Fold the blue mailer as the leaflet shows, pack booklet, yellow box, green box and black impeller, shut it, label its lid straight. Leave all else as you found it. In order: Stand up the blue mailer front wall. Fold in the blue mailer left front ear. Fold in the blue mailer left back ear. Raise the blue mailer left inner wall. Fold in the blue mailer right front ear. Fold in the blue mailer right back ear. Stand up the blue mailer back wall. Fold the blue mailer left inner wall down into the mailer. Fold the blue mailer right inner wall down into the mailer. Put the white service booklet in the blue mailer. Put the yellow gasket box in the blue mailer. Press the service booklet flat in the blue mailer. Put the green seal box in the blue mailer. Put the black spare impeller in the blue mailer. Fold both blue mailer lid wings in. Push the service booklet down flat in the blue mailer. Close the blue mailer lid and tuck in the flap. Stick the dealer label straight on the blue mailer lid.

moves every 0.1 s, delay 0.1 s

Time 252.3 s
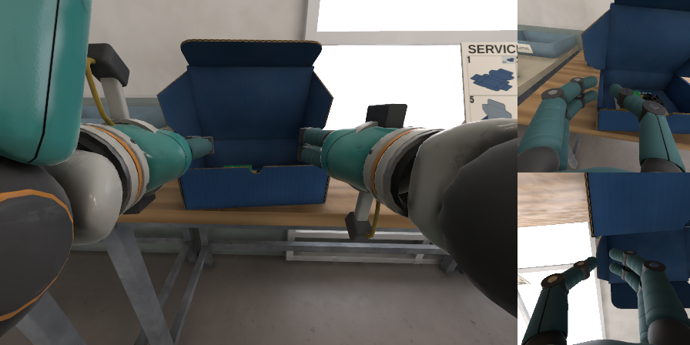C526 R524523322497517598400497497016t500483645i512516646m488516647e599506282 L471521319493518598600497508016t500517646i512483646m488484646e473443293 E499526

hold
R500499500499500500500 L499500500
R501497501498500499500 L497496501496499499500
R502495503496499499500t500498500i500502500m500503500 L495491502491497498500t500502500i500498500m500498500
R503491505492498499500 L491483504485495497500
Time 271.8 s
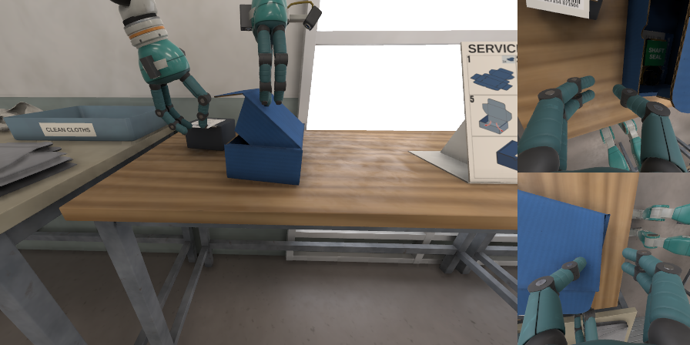C526 R504508345501599483507483402052t500465646i512534647m488534647e559457305 L464522358527594519595478477025t500522645i512479647m488479647e407440291 E499526

R511491498
R511493498
R510493498
R510494498
R510495498
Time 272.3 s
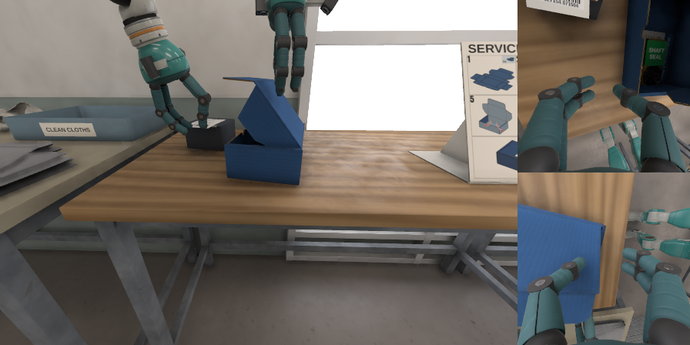C526 R510503344501598483507483402052t500465646i512534647m488534647e565455304 L464522358527594519595478477025t500522645i512479647m488479647e407440291 E499526

R511496498
R514495497e513494498
R524492496
R534489495e532489492
R546487493e540485488
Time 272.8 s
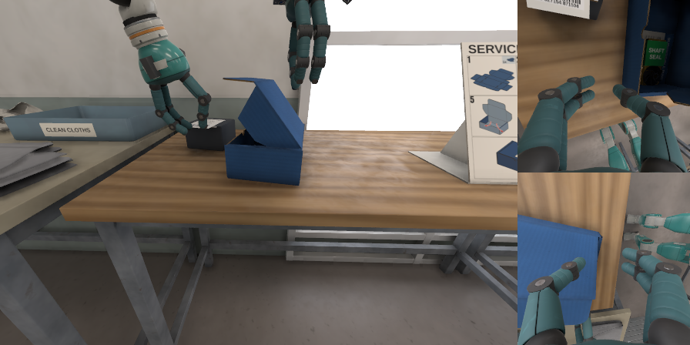C526 R520500342502599483507483402052t500465646i512534647m488534647e576452302 L464522358527594519595478477025t500522645i512479647m488479647e407440291 E499526

R553485492e544486484
R557486489502501500500e548491480
R559491487504502500500e552495474
R559496484507503500500e555496466
R558503481510504500500e556499459
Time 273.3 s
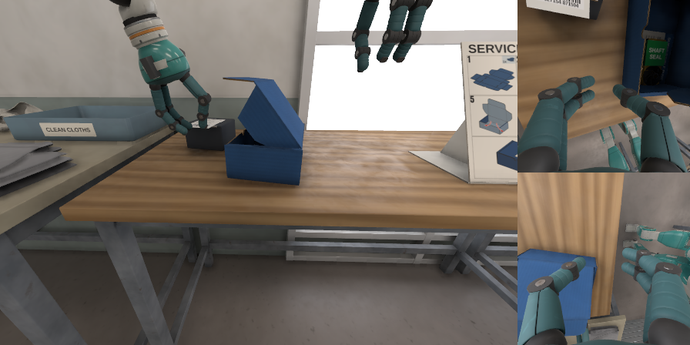C526 R550494337501599488505488401052t500465646i512534647m488534647e603448288 L464522358527594519595478477025t500522645i512479647m488479647e407440291 E499526

R555506480512505500500e553499453
R552506481512505500500e546497450
R539504486509503500500
R525503491505502500500
R512502496502501500500
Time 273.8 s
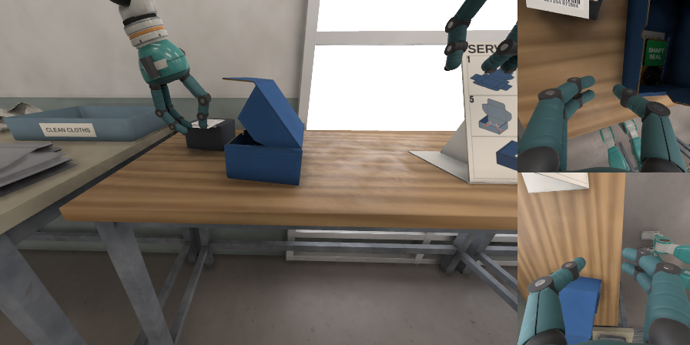C526 R575496328500600507498507400052t500465646i512534647m488534647e624447267 L464522358527594519595478477025t500522645i512479647m488479647e407440291 E499526

hold
hold
hold
L499499499500501498500i500501500m500501500
L498497497499503494500t500497499i500504499m500503499
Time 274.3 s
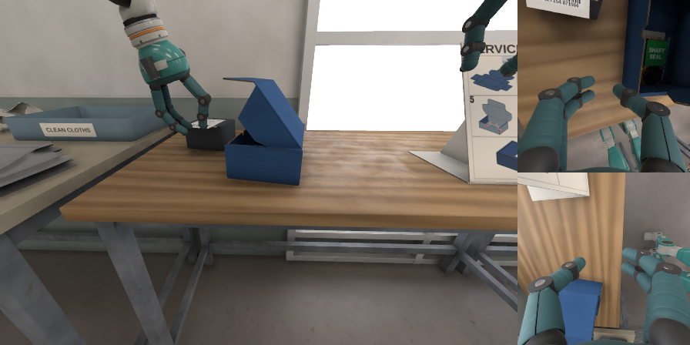C526 R577496328500600508497508400052t500465646i512534647m488534647e625446265 L464522357528594519594477476025t500522645i512479647m488479647e406440291 E499526

L497495495499505487500t500497500i500504500m500504500
L496493493499507482500i500503499m500502499
L494492492498508479500t500494498i500505498m500505498
L494492492498508477500t500496500i500505500m500505500
L494492492499508476500i500503501m500503501
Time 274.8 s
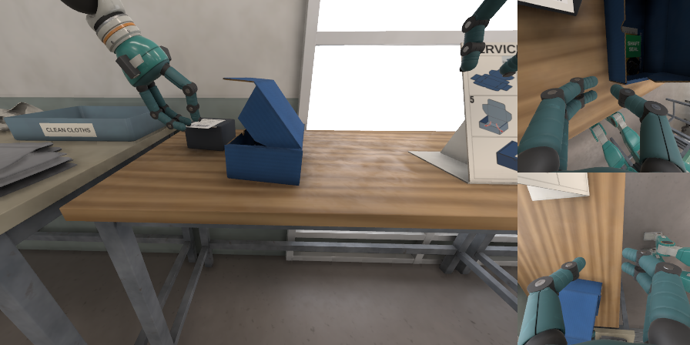C526 R577496328500600508497508400052t500465646i512534647m488534647e625446266 L463518354559580511578447466013t500516644i512485645m488485645e392451285 E499526

L494492491500508477500t500498501i500502501m500502501
L494492492500508478500t500497501i500504500m500504500
L495494493500507479500t500496501m500504500
L497496495500505484500t500499500i500502500m500502500e496517497
L498498497500503490500t500494497i500506498m500505498
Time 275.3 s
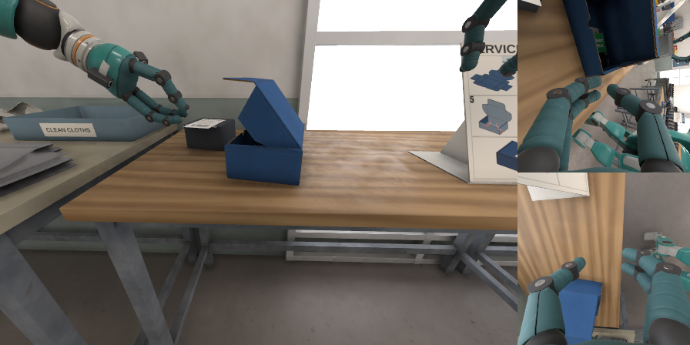C526 R577496328500600508497508400052t500465646i512534647m488534647e625446265 L460513349585552501548423458006t500512646i512489646m488489646e385465281 E499526

L500498498500502496500t500497499i500502500m500502500
L500500499500501499500t500494498i500504499m500504499
Lt500493497i500504498m500505498
L500501500t500502502i500498501m500498501
hold
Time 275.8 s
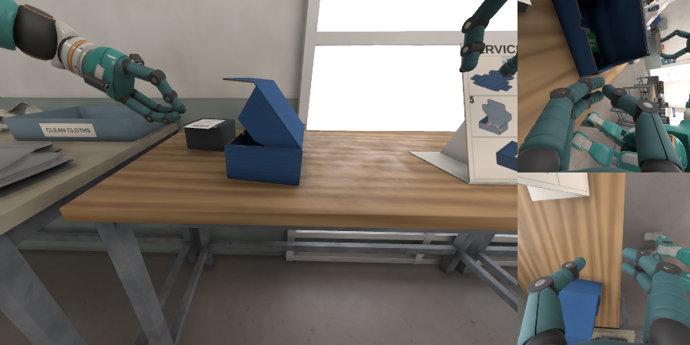C526 R577497328500600508497508400052t500465646i512534647m488534647e625446265 L460513349587549500544421457000t500506643i512494645m488494645e385466280 E499526

Lm500496502
B505500498
Lt500501500i500499500 B517499491
B532499482
B544498476
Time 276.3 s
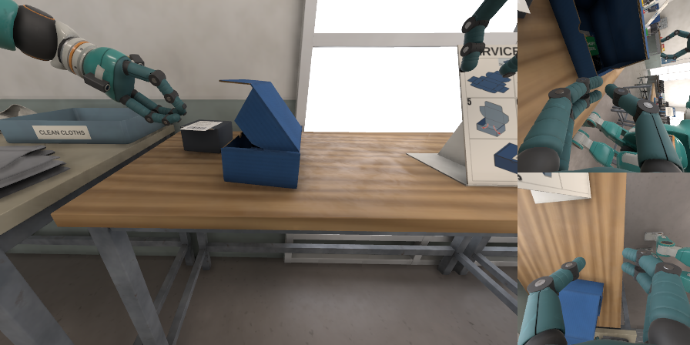C526 R577496328500600509497509400052t500465646i512534647m488534647e625447266 L460513349587549500544422456003t500511646i512490647m488490647e385466281 E499526

B548498475
B542498478
B528499485
B511499494
hold
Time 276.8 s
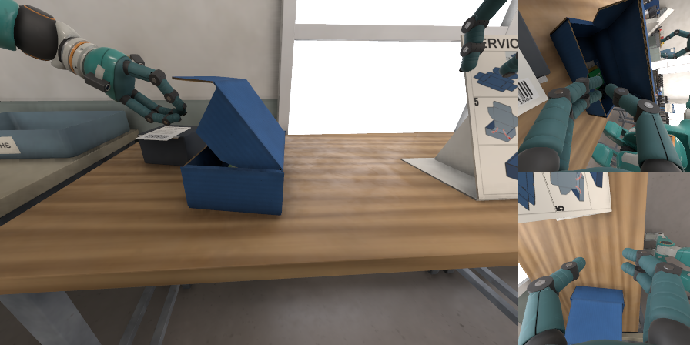C526 R577497328500600508497508400052t500465646i512534647m488534647e625446265 L460513349587549500544421457003t500511646i512490647m488490647e385466280 E499526

hold
hold
hold
hold
hold
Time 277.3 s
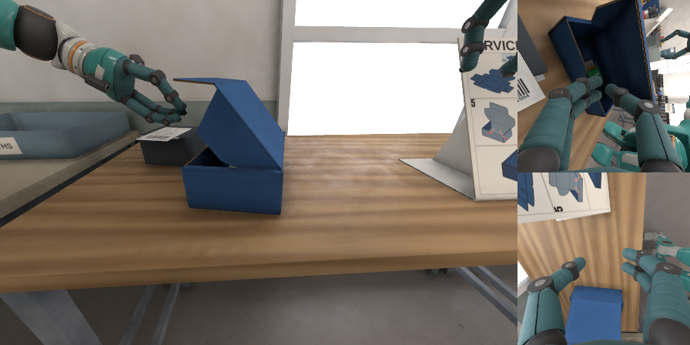C526 R577497328500600508497508400052t500465646i512534647m488534647e625446265 L460513349587549500544421457003t500511646i512490647m488490647e385466280 E499526

L501500499
L506502500501501499500
L512504499502501497500
L521507498503502496500
L528509497504503495500
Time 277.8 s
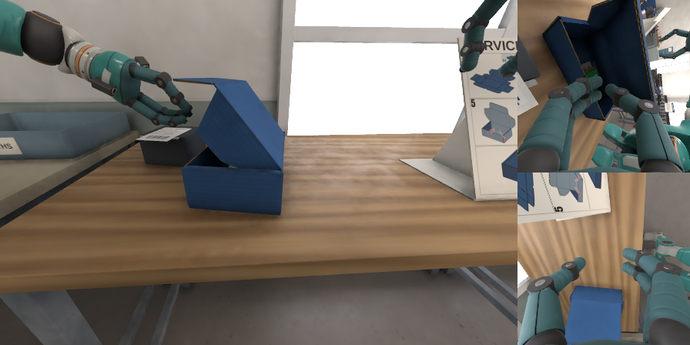C526 R577497328500600508497508400052t500465646i512534647m488534647e625446265 L465515348589546500541421454003t500511646i512490647m488490647e386469282 E499526

L531509497504503494500
L530508498504502494500
L528505498504502494500
L527503499503502495500
L525503500499501496500e513507509
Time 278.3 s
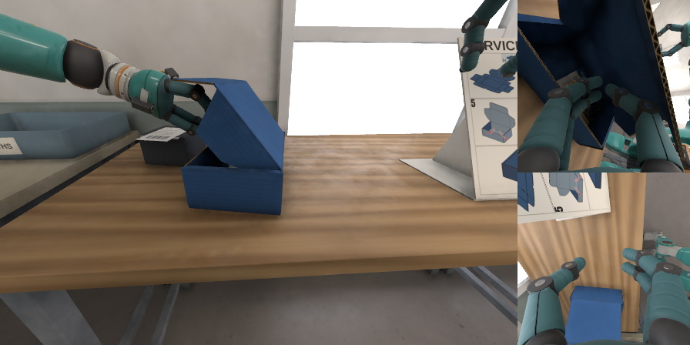C526 R577497328500600508497508400052t500465646i512534647m488534647e625446266 L481518347593536498530421447003t500511646i512490647m488490647e392477285 E499526

L524504501495500497500
L523505502492499498500
L522507504491499499500
L518511504497499503500
L515514503504500507500
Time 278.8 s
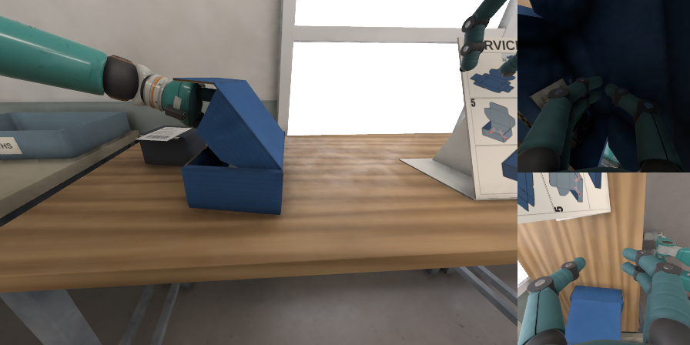C526 R577496328500600508497508400052t500465646i512534647m488534647e625446266 L493522349594534495529415455003t500511646i512490647m488490647e400480291 E499526

L513516502510500510500
L513518501512501511500
L512516502512501510500
L511516503511501509500
L510515503510501509500
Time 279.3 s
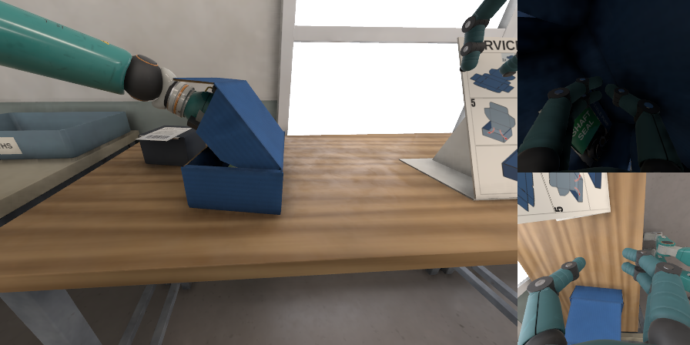C526 R577496328500600508497508400052t500465646i512534647m488534647e625446266 L500531350586551503542432440003t500511646i512490647m488490647e405477294 E499526

L510515503510501508500
L510515504510501508500
L509516503510501508500
L507511503508500506500e510492505
L505508502505500504500
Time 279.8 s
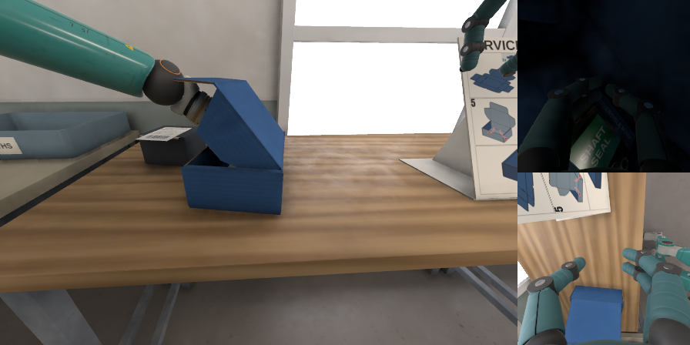C526 R577496328500600508497508400052t500465646i512534647m488534647e625446265 L505539352578561511549450429003t500511646i512490647m488490647e410474296 E499526

L503504501
hold
hold
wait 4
L500500499
hold
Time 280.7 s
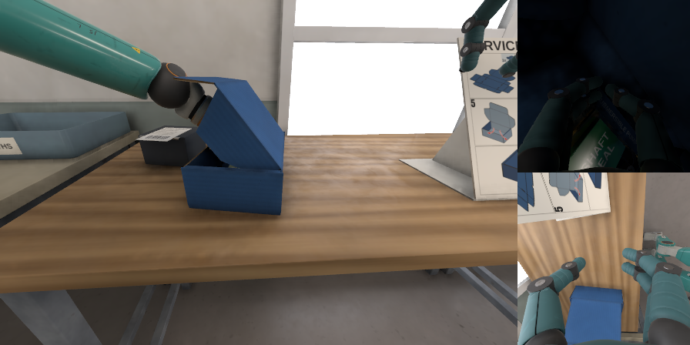C526 R577497328500600508497508400052t500465646i512534647m488534647e625446265 L506540352577562512550452428003t500511646i512490647m488490647e412474297 E499526

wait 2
L500501500
L500503500
L500505500
L500506500
L500506500
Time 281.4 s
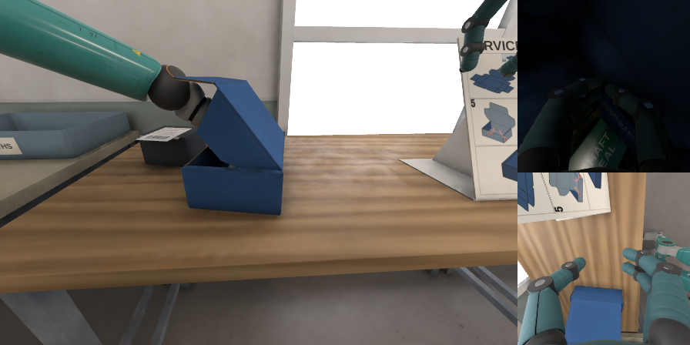C526 R577497328500600508497508400052t500465646i512534647m488534647e625446265 L506541352577562513550452428003t500511646i512490647m488491646e412475297 E499526

L500506499
Lm500496502
L501506498m500494502
hold
L501505498m500492503
L501505500m500491504
